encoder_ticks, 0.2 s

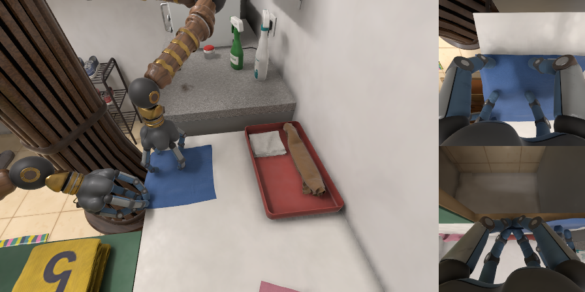R joints 97 72 -140 141 5 -43 7, 470 -247 834, 64 31 -70, 15 85 51, 9, tips 0 -14 179, 14 0 179, 0 15 179, -14 0 179. L joints 15 85 -114 115 75 -71 -6, 466 -66 839, -1 0 -100, 35 94 0, 100, tips 0 60 179, 60 -1 180, 0 -59 178, -60 0 179. Torso joints 346. Base. Camera 834 -444 1419, -26 62 -74, 94 33 -5
3151,2866,460,3654,2099,1559,2125,9,0,-14,179,14,0,179,0,15,179,-14,0,179,2219,3014,755,3360,2900,1237,1975,100,0,60,179,60,-1,180,0,-59,178,-60,0,179,346,0,0,2048

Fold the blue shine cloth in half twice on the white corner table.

3151,2865,460,3653,2099,1559,2125,0,0,-9,179,8,0,179,0,10,179,-9,0,179,2219,3014,754,3360,2898,1238,1976,100,0,60,179,60,-1,178,0,-60,179,-60,0,179,346,0,0,2048
